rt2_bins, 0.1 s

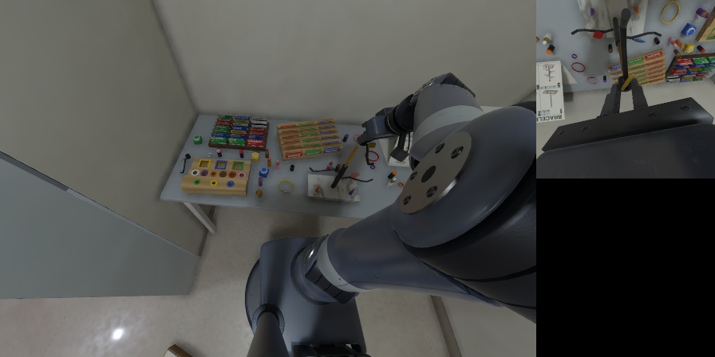R 407 -154 343, 45 6 -89, -15 99 -1, 22. Base. Camera 9 152 742, 54 -1 -84, -1 -100 0

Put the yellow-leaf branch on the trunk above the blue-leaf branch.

0 130 128 123 128 128 128 219 128 128 128
